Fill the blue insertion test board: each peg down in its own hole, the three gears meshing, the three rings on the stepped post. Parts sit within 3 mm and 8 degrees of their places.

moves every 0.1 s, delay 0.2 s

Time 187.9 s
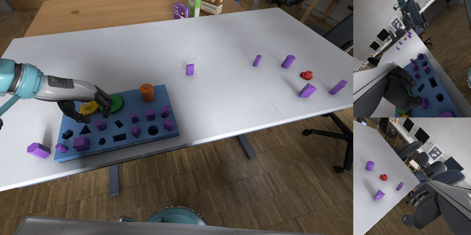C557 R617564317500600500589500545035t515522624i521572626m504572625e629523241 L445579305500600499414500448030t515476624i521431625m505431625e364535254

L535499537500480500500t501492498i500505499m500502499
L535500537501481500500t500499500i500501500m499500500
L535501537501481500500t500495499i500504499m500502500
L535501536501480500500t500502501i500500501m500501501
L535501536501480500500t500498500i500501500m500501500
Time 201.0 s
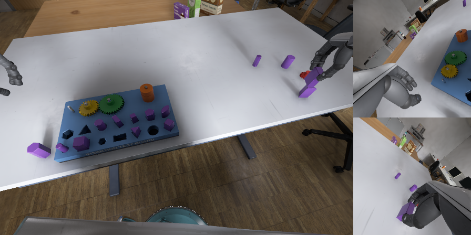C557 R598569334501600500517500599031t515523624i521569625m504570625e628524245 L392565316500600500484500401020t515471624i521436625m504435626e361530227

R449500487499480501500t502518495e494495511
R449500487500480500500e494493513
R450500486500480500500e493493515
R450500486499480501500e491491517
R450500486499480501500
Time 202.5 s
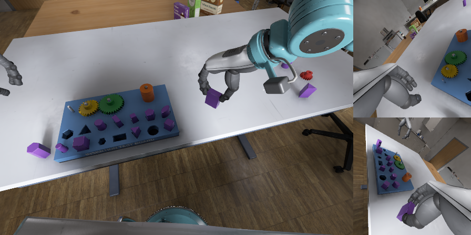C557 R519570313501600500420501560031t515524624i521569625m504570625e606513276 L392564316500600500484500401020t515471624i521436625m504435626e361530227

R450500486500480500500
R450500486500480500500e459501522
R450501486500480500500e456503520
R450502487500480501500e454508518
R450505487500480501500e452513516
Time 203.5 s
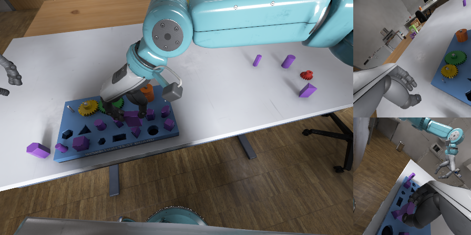C557 R466574298502600499400502492031t515524624i521569625m504570625e560520297 L392564316500600500484500401020t515471624i521436625m504435626e361530226

R488519497e487523500
R496511499e496514500
R499505500501500500500
hold
hold
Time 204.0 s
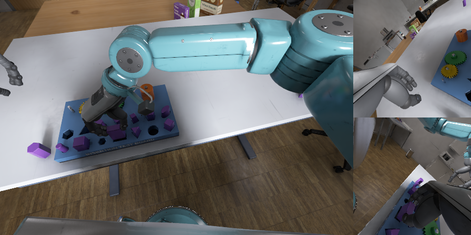C557 R455584295501600499403501477031t515524624i521569625m504570625e548532298 L392565316500600500484500401020t515471624i521436625m504435626e361530227

hold
hold
R499501500500500501500
R499503499
R499503499
R500503500
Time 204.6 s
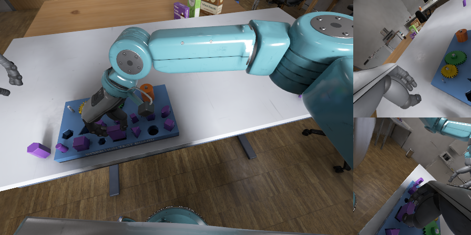C557 R455584295501600500403501477031t515524624i521569625m504570625e548532298 L392564316500600500484500401020t515471624i521436625m504435626e361530227

R500504500
R500505500
R500505500
R500506500e500509500
R500506500
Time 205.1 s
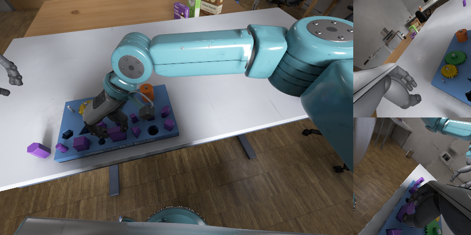C557 R455587295500600500403501477031t515524624i521569625m504570625e548533298 L392564316500600500484500401020t515471624i521436625m504435626e361530227

R500506500
R500506500
R500506500
R500506500e500509500
R500505500
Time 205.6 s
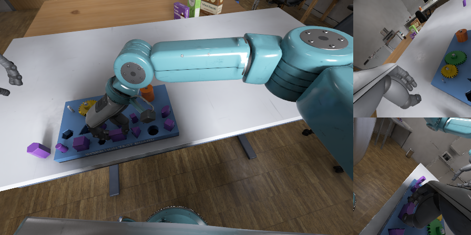C557 R455590295500600500403500477031t515524624i521569625m504570625e548537298 L392564316500600500484500401020t515471624i521436625m504435626e361530226

hold
R500502500500499500500
hold
R500502500500500500500
hold
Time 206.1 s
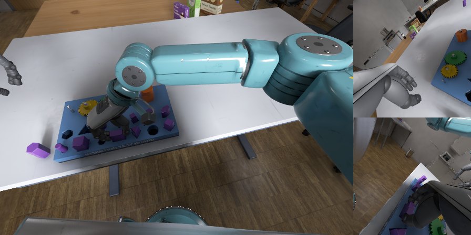C557 R455591295500600500403500476031t515523624i521569625m504570625e548539298 L392564316500600500484500401020t515471624i521436625m504435626e360530226

hold
R500501500t501515497i500490498
Rt500506499i500496499m500498499
R500500500t500499500i500501500m500501500
R500499500t500499500
Rt500499500i500502500m500502500
R500497500t500498500i500502500m500503500
R503491502500501500500t500497500i500503500m500504500
R507485505500503500500t500499500i500501500m500501500
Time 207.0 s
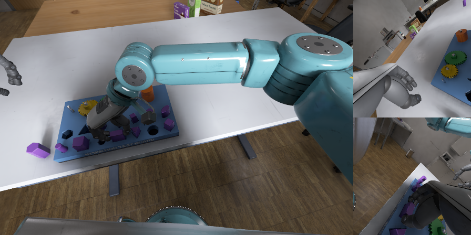C557 R455590295500600500403500476035t515521624i521571626m504571625e548539298 L392564316500600500484500401020t515471624i521436625m504435626e361530226

R519482514500509500500t500501500i500501500m500499500
R531481522500515500500
R539485528500518500500
R540492529500519500500e540488497
R541497530500519500500e538490495
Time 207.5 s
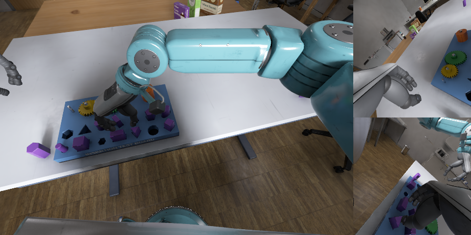C557 R462583300500600500401500489038t515520624i521573626m504573625e557534298 L392564316500600500484500401020t515471624i521436625m504435626e361530226

R541499530500519500500t500502500i500496500m500498500
R542500530499519499500t500505500i500494500m500495500
R541500530500519499500
R541500530500519500500t500504500
R541500529500519500500t501503500i500496499
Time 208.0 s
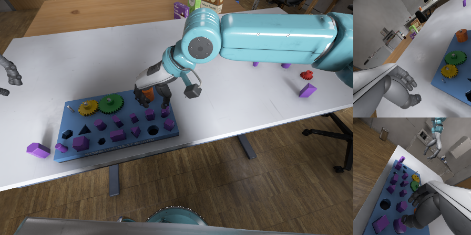C557 R484581316500600500403500523033t515523624i521570626m504570625e577530295 L392564316500600500484500401020t515471624i521436625m504435626e360530226

R541500529500520500500t500501500i500499500m500499500e526495488
R541500530500520499500t500502500i500498500m500499500e522494489
R541500530500519499500t500500501i500501500e520496489
R541500530500519500500t500500501
R541499530501519500500t500499500
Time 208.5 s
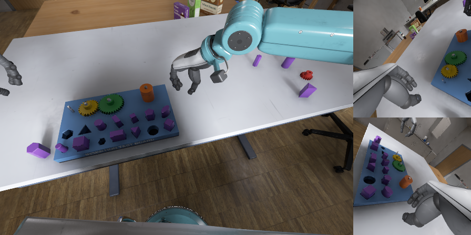C557 R505581331500600500417500555025t515527624i521566625m504567625e592529290 L392564316500600500484500401020t515471624i521436625m504435626e361530226

R541500530500520499500
R541500530500520499500
R541500530500519500500
R542500529501519500500e508497494
R541500529501519499500
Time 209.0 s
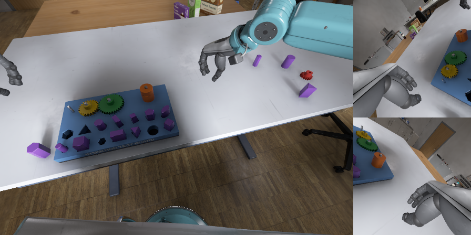C557 R525581345500600499438501579025t515526625i521567625m504567625e600529285 L392564316500600500484500401020t515471624i521436625m504435626e361530226

R541499530501520499500
R541500530500520500500
R541500530500519500500
R541500529500519500500
R540500529501519499500
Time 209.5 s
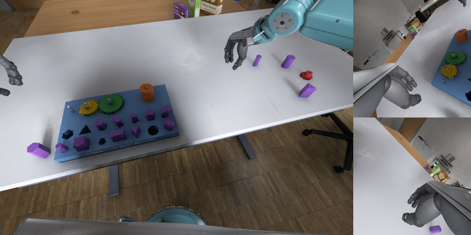C557 R547581361500600500469500595025t515526624i521567625m504567625e602529283 L392564316500600500484500401020t515471624i521436625m504435626e361530227

R540500530501519499500e489498507
R540502530501519500500
R540503529501519500500
R535508525500517499500
R528511521500514499500
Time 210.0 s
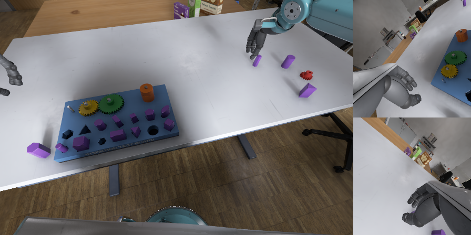C557 R568581376500600499504500600025t515526624i521567625m504567625e597529286 L392564316500600500484500401020t515471624i521436625m504435626e361530226

R518511514501509499500
R510510508501505499500
R504506503
hold
hold
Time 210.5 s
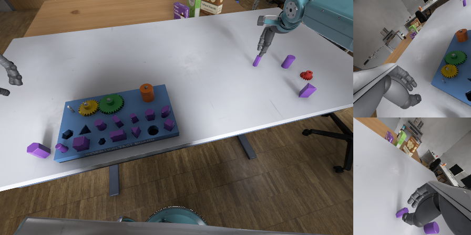C557 R583586387500600500529500596025t515526624i521567625m504567625e588533292 L392564316500600500484500401020t515471624i521436625m504435626e361530226

hold
R501506500500500501500
R501512500t500503500i500498500m500498500
R501516501t500506500i500496500m500495500
R500514501501500500500i500496500
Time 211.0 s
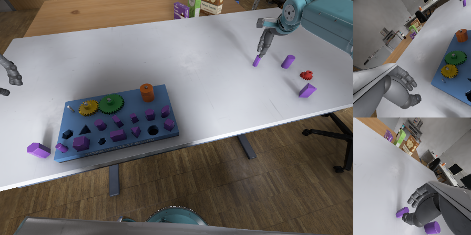C557 R584588387500600500529500596025t515526624i521567625m504567625e588534292 L392564316500600500484500401020t515471624i521436625m504435626e361530227

R500510500t500505500i500496500m500495500
Rt500505500i500496500m500495500
R500501500t500502500i500496500
Rt500504498i500499499m500499499
Rt501511496i499495498m500497498
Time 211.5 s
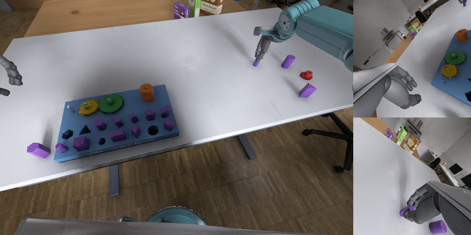C557 R584593387500600501529499596013t515532625i521561625m504561626e587537292 L392564316500600500484500401020t515471624i521436625m504435626e361530227

Rt502518493i499491496m500495497
Rt501512496i499494498m500496498
R500495500t500511497i500494498m501495498
R500485499
R499472498
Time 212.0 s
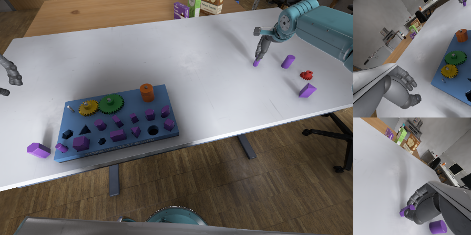C557 R584593387500600501529500596010t516535623i521560625m503561625e587537292 L392564316500600500484500401020t515471624i521436625m504435626e361530226

R499461496e507477496
R499455492
R498455486
R497464481499500500500
R496475478t500513496i499493498m500494498
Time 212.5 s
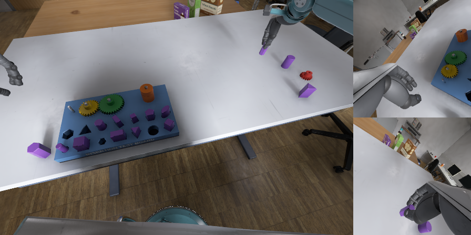C557 R583576385500600501529499596010t516535624i521559625m504561625e591529290 L392565316500600500484500401020t515471624i521436625m504435626e361530227

R496486475t500515495i499491497m500493497
R496494472t501516494i499490497
R496499475t501516494m500492497e520494483
R497500482
R498500490t501513495i500492497m501493497
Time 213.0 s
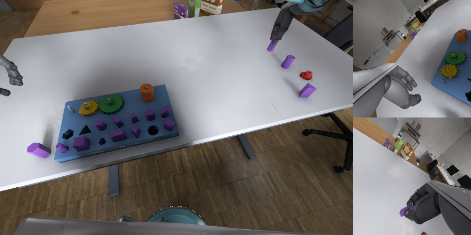C557 R581566372500600501529499596010t515535624i521559625m504561625e602522282 L392565316500600500484500401020t515471624i521436625m504435626e360530227

Rt500510497i500494498m501494498
hold
R499500500499500500500i499495498
hold
R500500500
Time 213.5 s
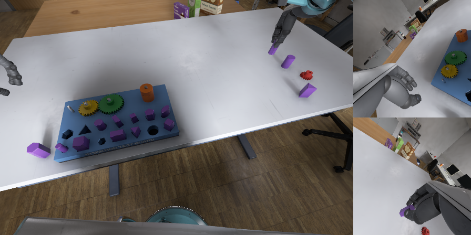C557 R581566368500600500529500596010t515534624i521559625m504561625e606521279 L392564316500600500484500401020t515471624i521436625m504435626e361530226

B500500501
B499500510
B497500526
B495499543
B493499555
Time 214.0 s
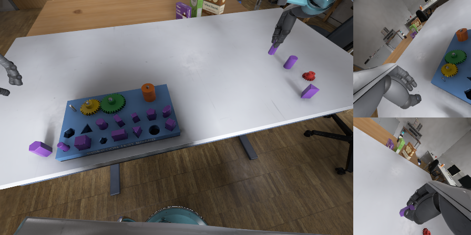C557 R581566368500600499529501596010t515534624i521559625m504561625e606521278 L392564316500600500484500401020t515471624i521436625m504435626e360530228

B492499561
B492499560
B494499552
B495499539
B497499522
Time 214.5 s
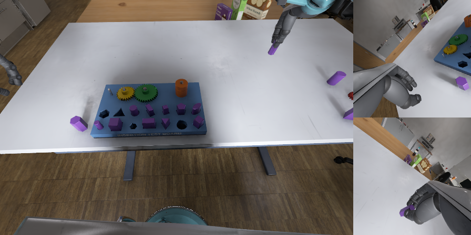C557 R581566368500600499529501596010t515534624i521559625m504561625e607521277 L392564316500600500484500401020t515471624i521436625m504435626e361530230

hold
hold
hold
hold
hold
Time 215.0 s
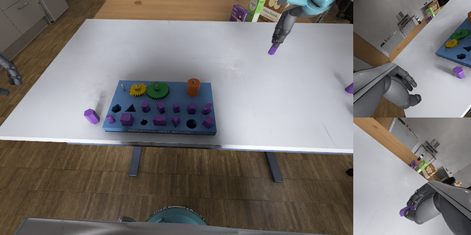C557 R581566368500600499529501596010t515534624i521559625m504561625e605521279 L392564316500600500484500401020t515471624i521436625m504435626e360530226

hold
R497491499500498500500
R493482496500495500500
R486479492500489500500
R479482488500484500500
R475487486500482500500
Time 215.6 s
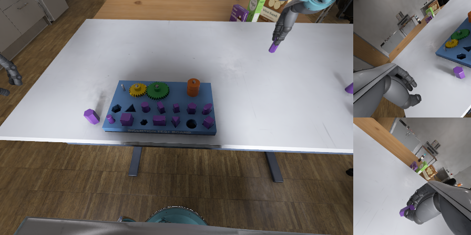C557 R580564368500600499527500596010t515534624i521559625m504561625e606519278 L392564316500600500484500401020t515471624i521436625m504435626e360530226

R473491485500481500500
R473495485500480500500m500494497
R473497485500480501500
R474499485500480501500e502498498
R474500486500480500500e501500499
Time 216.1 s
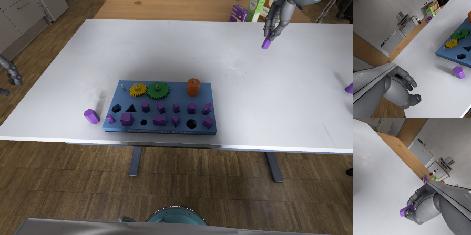C557 R567556361501600500494500600010t515534624i521559625m504561625e608518276 L392564316500600500484500401020t515471624i521436625m504435626e361530227

R474500485500480500500e499502502
R473501485499480500500e498504503
R473500485499480500500e497501503
R473500485500480501500
R473500485500480501500
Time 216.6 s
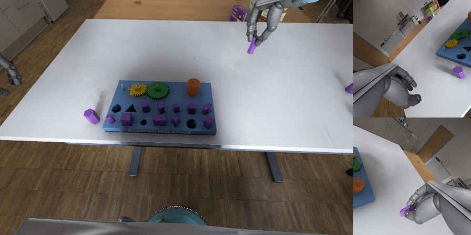C557 R553556353501600500459500591010t515534624i521559625m504560625e608519276 L392564316500600500484500401020t515471624i521436625m504435626e361530226

R474501486500480500500
R473500486500480500500
R473500485499480500500
R473500485499480500500
R474500485500480500500
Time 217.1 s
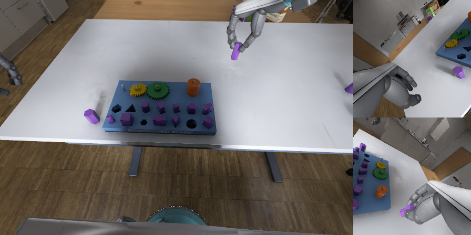C557 R539556345500600501429500570010t515534624i521559625m504560625e606521279 L392564316500600500484500401020t515471624i521436625m504435626e361530226

R474500485500480501500
R474500485500480501500
R473500486500481500500e484499511
R473500486500481500500
R473500485499480500500
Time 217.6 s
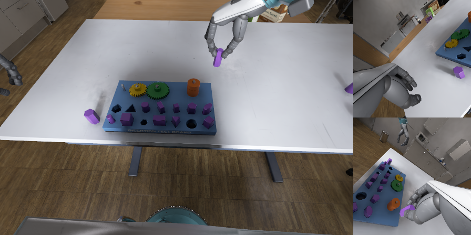C557 R524556337500600500408500540010t515534624i521559625m504560625e600523284 L392564316500600500484500401020t515471624i521436625m504435626e361530227

R474501485499480500500
R474500486500480500500
R473500485500480500500
R473499485500480501500
R473500485500481500500
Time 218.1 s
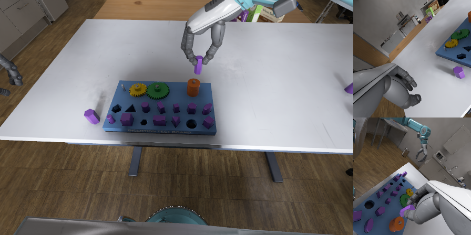C557 R511556330500600500400500505010t515534624i521559625m504560625e590524290 L392565316500600500484500401020t515471624i521436625m504435626e361530227

R473500485500481500500e474499509
R473500485500480500500
R474500486500480500500
R473501485500480500500t499511497i500496499m501494497
R473504485500480500500
